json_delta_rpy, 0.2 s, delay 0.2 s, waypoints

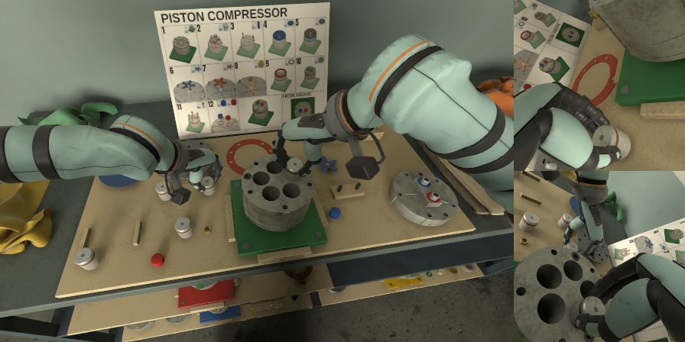R 463 -69 155, 0 0 -100, 59 80 0, 21, tips 15 22 104, 17 55 105, 4 57 105. L 508 96 47, 0 0 -100, -80 60 0, 22, tips 11 -22 104, 17 -56 105, 3 -57 104. Base. Head -1 37. Camera 207 -1 460, 63 -1 -78, -2 -100 0

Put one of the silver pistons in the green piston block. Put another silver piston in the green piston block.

{"right": {"position": {"x": 0.1, "y": 0.2, "z": -4.5}, "rotation": {"roll": 0.1, "pitch": 0.2, "yaw": -0.4}, "grip": 0.08, "thumb": {"thumb_x": 3.2, "thumb_y": 24.3, "thumb_z": -9.1}, "index": {"index_x": -0.9, "index_y": -17.3, "index_z": -6.9}, "middle": {"middle_x": -0.2, "middle_y": -7.7, "middle_z": -3.0}}, "left": {"position": {"x": -0.1, "y": -0.5, "z": 0.2}, "rotation": {"roll": 0.2, "pitch": 0.2, "yaw": 0.5}, "grip": 0.10, "thumb": {"thumb_x": 2.6, "thumb_y": -24.2, "thumb_z": -8.9}, "index": {"index_x": -0.6, "index_y": 16.6, "index_z": -5.6}, "middle": {"middle_x": 0.8, "middle_y": 7.9, "middle_z": -2.9}}, "base": {"forward": 0.6, "left": -1.0, "turn_left": 0.0}}
